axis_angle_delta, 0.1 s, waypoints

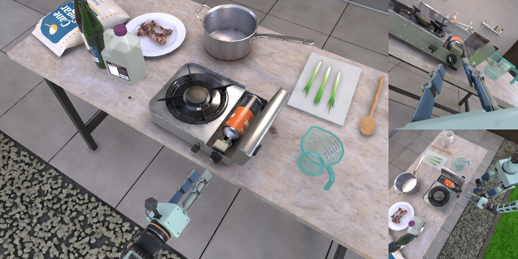R 476 151 911, 69 -72 -12, -45 -55 70, 44. Camera 127 222 1734, 53 -10 -84, -22 -98 -2

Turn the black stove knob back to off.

position: 0.1 -0.1 -0.1; rotation: 0.93 0.33 0.18 0.2; gripper: 2.4
